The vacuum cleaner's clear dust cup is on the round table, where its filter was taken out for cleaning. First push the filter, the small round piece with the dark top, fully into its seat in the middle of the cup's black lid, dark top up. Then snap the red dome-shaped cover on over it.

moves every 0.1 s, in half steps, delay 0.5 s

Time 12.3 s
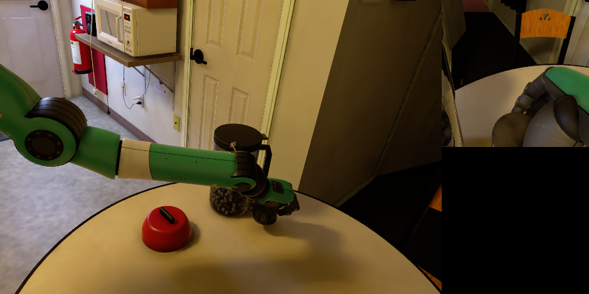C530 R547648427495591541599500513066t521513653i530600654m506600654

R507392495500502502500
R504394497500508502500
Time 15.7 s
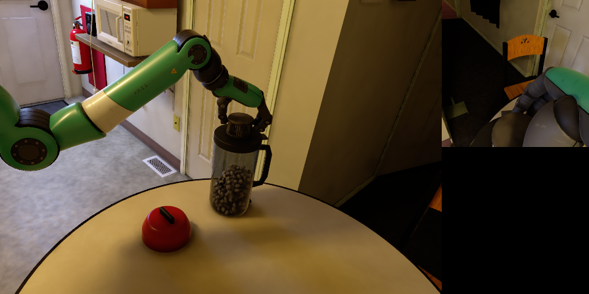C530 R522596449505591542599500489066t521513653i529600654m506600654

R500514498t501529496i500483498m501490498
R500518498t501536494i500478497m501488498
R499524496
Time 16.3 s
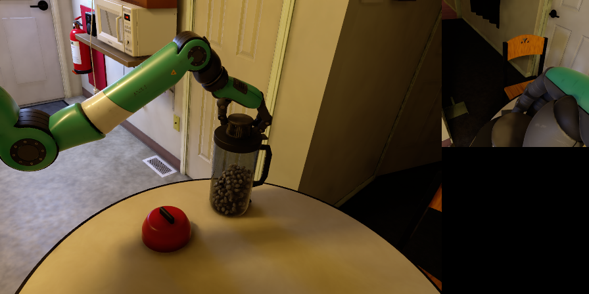C530 R522596449505591542599500489065t522514653i530599654m506599654

R495546497
hold
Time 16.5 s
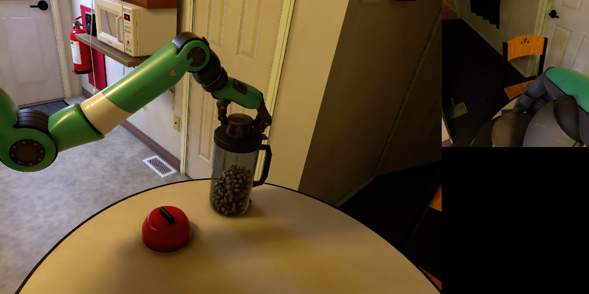C530 R522597449505591542599500489064t522514653i530598654m506599654

hold
R498532498t499533494i498479496m499488498
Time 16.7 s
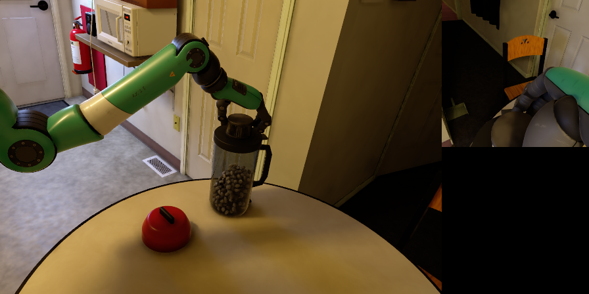C530 R522597449506590542599499489063t523515653i531599654m506599654

R500522500t498529496i498481498m499489499
R502512502t498526497i498483498m500490499
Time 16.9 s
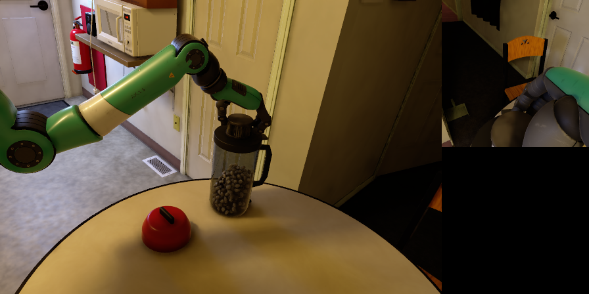C530 R522597449506590543599499489063t525515653i531599654m507599654

R502504502t498524497i499485498m500491499
R504500499500502502500t499522498i499486499m500492499
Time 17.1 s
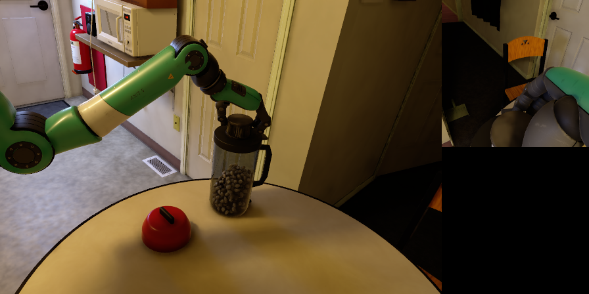C530 R522597449506590543599498489063t525515653i531599654m507599654

R504498499t500521498i500487499
R502498500i500488499m500493499
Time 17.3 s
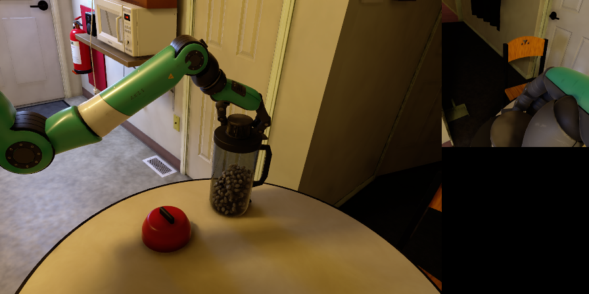C530 R522597449506590543599499489063t525515653i531599654m506599654

R502498500t501520498
hold
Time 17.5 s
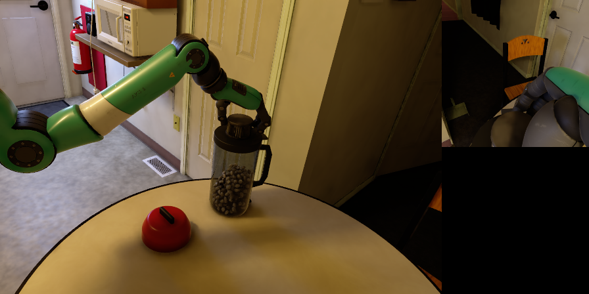C530 R522597449505591542599499489064t524514653i530599654m506599654

hold
R502500498t501510499i500494499m500496499
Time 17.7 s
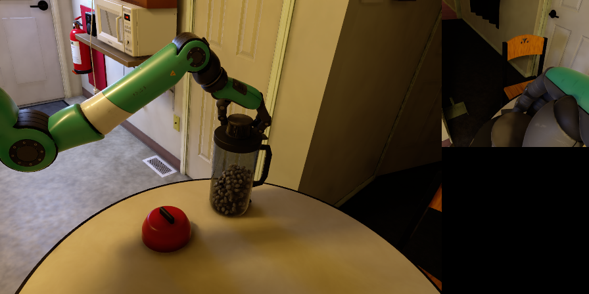C530 R522597449505591542599500488064t523514653i530598655m506599654

R502502498t500501500i500499500m500499500
Rt500499500i500501500m500501500
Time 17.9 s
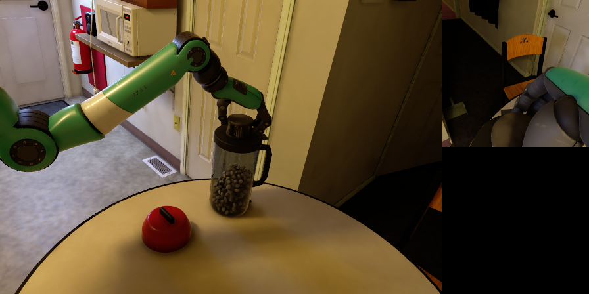C530 R522597449505591542599500488064t523514653i530598655m505599654

Rt500499500i500502500m500502500
R502494500t500499500i500502500m500503500
R502486500t500498500i500503500m500503500
R502476498t500493500i500509500m500508500
R502466498t500492500i500510500m500509500
R502460498t499496500
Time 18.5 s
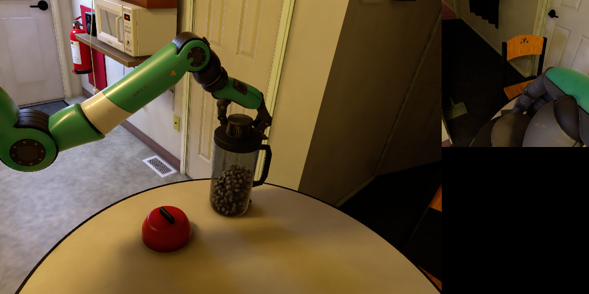C530 R523597449505591542599500488068t522511653i530600655m505600654

R502462498m501503500
R502472498
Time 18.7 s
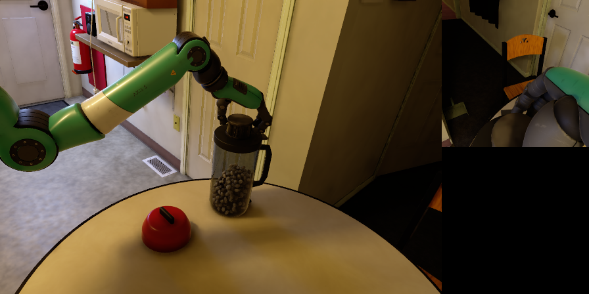C530 R523595450505591542599500488070t522510653i530601655m505602654

R502482500
R502492500
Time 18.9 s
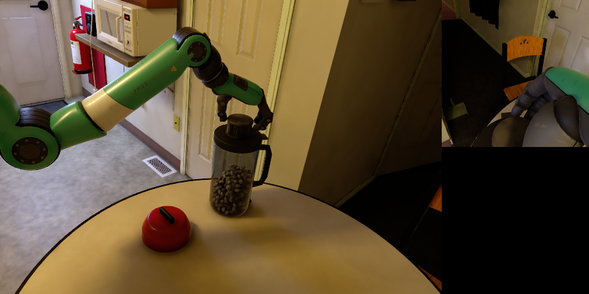C530 R523593450505591542599500488076t522508653i530604655m505604654

hold
hold
